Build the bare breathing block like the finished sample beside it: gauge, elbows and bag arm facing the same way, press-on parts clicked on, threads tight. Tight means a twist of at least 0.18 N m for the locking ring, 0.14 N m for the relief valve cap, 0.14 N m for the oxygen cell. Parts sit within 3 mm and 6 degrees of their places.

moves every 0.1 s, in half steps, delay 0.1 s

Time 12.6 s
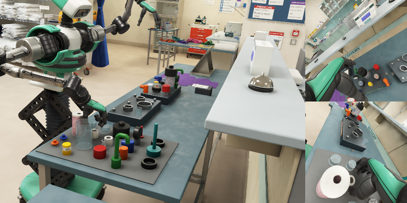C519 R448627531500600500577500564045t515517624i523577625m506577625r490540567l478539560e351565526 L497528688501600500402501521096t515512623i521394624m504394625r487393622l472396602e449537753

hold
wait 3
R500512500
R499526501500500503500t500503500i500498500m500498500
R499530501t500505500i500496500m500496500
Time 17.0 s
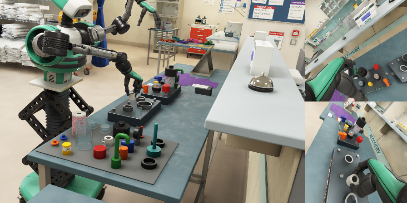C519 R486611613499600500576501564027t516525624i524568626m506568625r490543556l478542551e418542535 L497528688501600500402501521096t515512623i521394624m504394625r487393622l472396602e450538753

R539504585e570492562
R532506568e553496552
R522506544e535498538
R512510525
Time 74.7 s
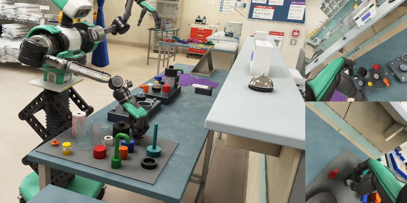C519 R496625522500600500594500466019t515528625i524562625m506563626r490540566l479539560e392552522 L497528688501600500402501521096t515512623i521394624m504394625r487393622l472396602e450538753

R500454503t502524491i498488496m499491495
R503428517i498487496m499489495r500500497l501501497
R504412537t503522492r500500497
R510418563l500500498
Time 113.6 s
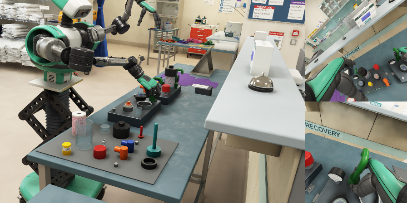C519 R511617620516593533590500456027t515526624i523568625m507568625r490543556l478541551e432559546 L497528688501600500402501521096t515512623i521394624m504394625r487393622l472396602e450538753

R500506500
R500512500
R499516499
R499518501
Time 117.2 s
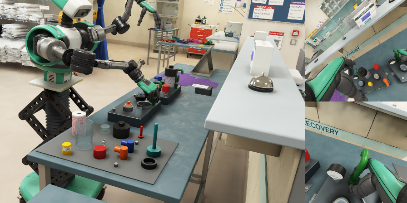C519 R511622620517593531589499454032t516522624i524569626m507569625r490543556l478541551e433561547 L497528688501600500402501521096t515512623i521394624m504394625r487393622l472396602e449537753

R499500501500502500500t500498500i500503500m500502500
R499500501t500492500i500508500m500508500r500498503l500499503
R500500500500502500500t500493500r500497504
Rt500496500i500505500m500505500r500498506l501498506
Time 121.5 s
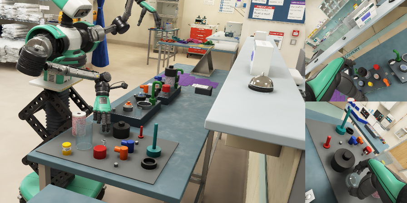C519 R459634547500600500518500402042t515518624i524575625m506575625r490540566l479539560e390560522 L497528688501600500402501521096t515512623i521394624m504394625r487393622l472396602e449537753

Rt500504500i500495500m500495500
Rt500499500i500495500m500498500
Rt501503500i499499500
R500496500t501508499i499498499m500498499r500500498l500500499
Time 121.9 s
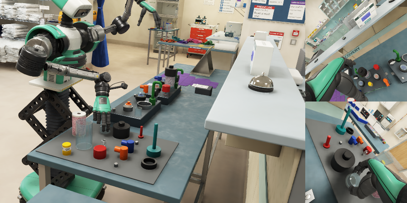C519 R458634547500600500518500402038t515518624i524570626m506572625r490540566l479539560e390560522 L497528688501600500402501521096t515512623i521394624m504394625r487393622l472396602e449537753

R501482501t501512498i499497499m500496499r500500497l500500497
R500462503500496500500t501508499i500497499m500497499
R502436507500492500500t500508499i500495499m500495499r500500497
R506416514500488500500r500500497l501500498
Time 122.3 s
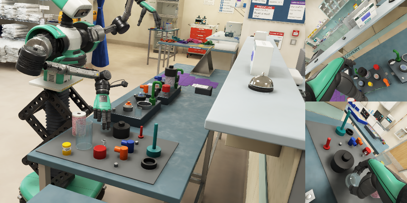C519 R459629547500600500519500402036t515520624i524571625m506572625r490540563l479539557e388558522 L497528688501600500402501521096t515512623i521394624m504394625r487393622l472396602e449537753

R515408533500484500500l501501498
R525412550500484500500t501510498r500500497l500501498
R535432571499484501500t501511498i499495499l500500498e566472514
R543454586499484501500t501512498i499494499m500495498r500500497l500500498e586474522
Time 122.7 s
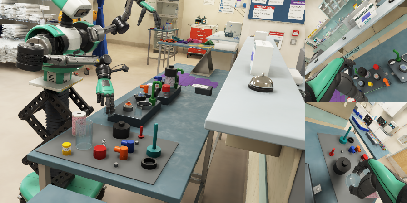C519 R462611555501600500529500404036t515520624i524570625m506571625r491540560l479540555e394554523 L496528688501600500402501521096t515512623i521394624m504394625r487393622l472396602e449537753

R546476594500482500500m500494498l500500498e595480533 Le500502503
R546492597500484500500r499501498l500501498e594490540
R546498597501484499500e590488547
R542506593501484501500e583498549
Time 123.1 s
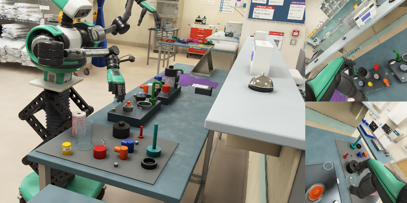C519 R472606575500600499541499409035t515520624i524570625m506571625r490541557l479541552e414550531 L497528688501600500402501521096t515512623i521394624m504394625r487393622l472396602e450538753

R537504581501486499500r500501499l500501499e565498544
R531508564501490499500e551500539
R520510540501492499500
R509514522r500502499
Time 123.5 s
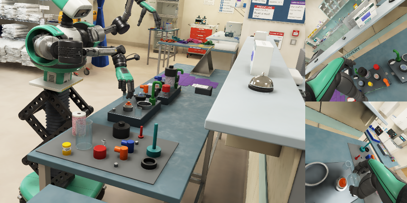C519 R480608590500600500549500413035t515520624i524570625m506571625r490542556l478542551e425550540 L497528688501600500402501521096t515512623i521394624m504394625r487393622l472396602e450538753

hold
hold
hold
R500500500
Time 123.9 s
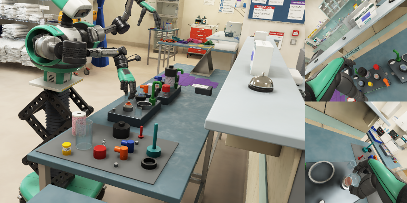C519 R480610592501600500550500413035t515520624i524570625m506571625r490543556l478542551e426551540 L496528688501600500402501521096t515512623i521394624m504394625r487393622l472396602e450538753

hold
R500500500
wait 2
R501502499
R503506500500500503500
R503516500
R500524500
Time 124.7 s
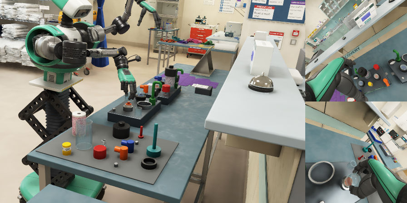C519 R481611592499600500550501413035t515520624i524570625m506571625r490543556l478542551e427552541 L496528688501600500402501521096t515512623i521394624m504394625r487393622l472396602e450538753

R500524500
R500520500
R500518500
R499518501
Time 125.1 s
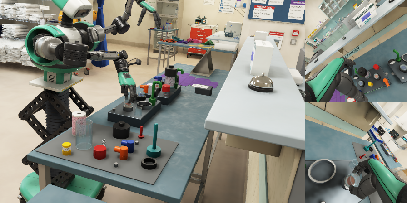C519 R481615592499600500550501413035t515520624i524570625m506571625r490543556l478542551e427554541 L497528688501600500402501521096t515512623i521394624m504394625r487393622l472396602e450538753

R499512501
R500504500
hold
hold
Rt500506499i500497499m500497499
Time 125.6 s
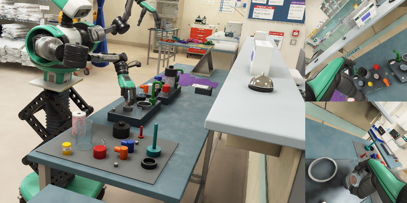C519 R481618592499600500550500413035t515520624i524570625m506571625r490543556l478542551e427555541 L496528688501600500402501521096t515512623i521394624m504394625r487393622l472396602e450538753

Rt499500500i500499500m500499500
R500500500500498500500t500499500i500501500m500501500
Rt500499500i500502500m500502500
R500500500500498500500t501498500i500503500m500503500
R500498500500498500500t500497500i500503500m500503500
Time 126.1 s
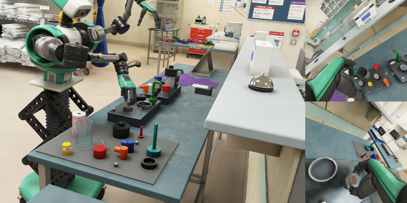C519 R481618592499600500551500414039t514518624i524572625m506573625r490543556l478542551e427555541 L497528688501600500402501521096t515512623i521394624m504394625r487393622l472396602e450538753

Rt500494500i500508500m500507500r500498504l500498502
R500494500500498500500t500496500r500499503l501497503
R499476499i499505500r500498507l500499504
R500454497r500500504l500499503
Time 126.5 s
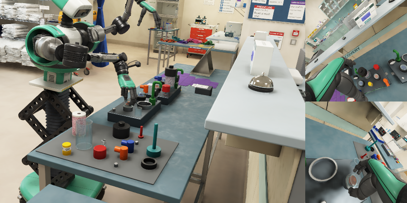C519 R481617592499600500552501415051t515513624i524579625m506580625r490542559l479539553e427554540 L497528688501600500402501521096t515512623i521394624m504394625r487393622l472396602e450538753

R504434481500498500500t500494500i500506500m500506500r500500504l500500502e481468485
R510426463500494500500t500491500i500510500m500510500r500500502l500500502e468466476
R517434434500492500500r500500502l501500502e452470466
R522448411500492500500m500505500
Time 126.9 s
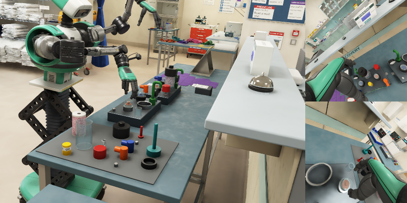C519 R482603587499600500554501416065t515507624i524587625m506587625r490541563l478539556e420548536 L497528688501600500402501521096t515512623i521394624m504394625r487393622l472396602e449538753

R526462396500494500500r500500502l500500502
R528474393500494500500r500499501l500500502
R528482393499492499500
R528486393499492499500r500499501
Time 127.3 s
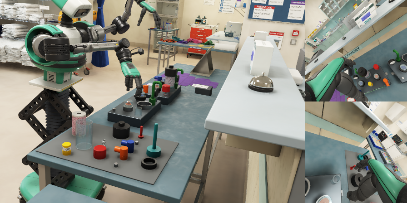C519 R488596565499600500558501419070t515504624i524590625m506590625r490541565l478539559e408548528 L496528688501600500402501521096t515512623i521394624m504394625r487393622l472396602e449537753

R527492394499492499500
R526494401499494499500e463500484
R521498416500494500500
R517498431
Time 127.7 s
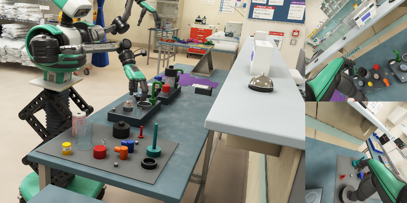C519 R493595544499600500563500422071t515504624i524590625m506590625r490540566l479539559e400549525 L496528688501600500402501521096t515512623i521394624m504394625r487393622l472396602e449538753

R517500437499496499500
R519500433499494499500
R522504417500494497500
R526508401500494497500
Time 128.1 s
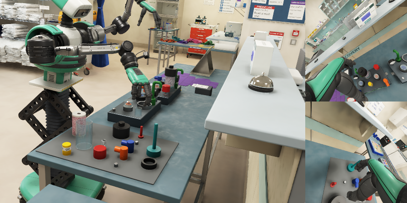C519 R497595529499600500566501425071t515504624i524590625m506590625r490540566l479539559e398550524 L497528688501600500402501521096t515512623i521394624m504394625r487393622l472396602e449537753

R526516393500494500500
R528522393500492500500e513502504
R529530396499492499500
R527538400499492499500
